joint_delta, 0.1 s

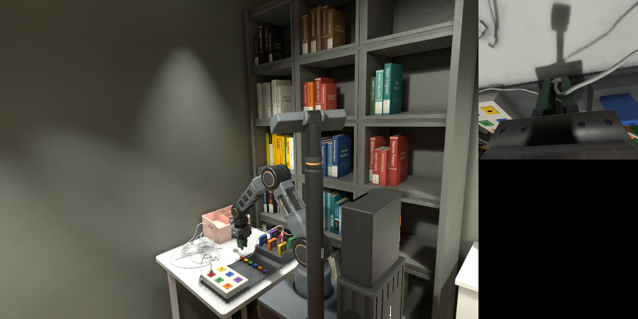R joints 3 28 108 0 44 -2, 497 -22 71, 0 0 -100, -1 -100 0, 15. Torso joints 401. Base. Camera -495 832 762, 74 -65 -18, -67 -74 -6

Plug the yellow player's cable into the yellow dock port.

R500502504500494500491 B500500500
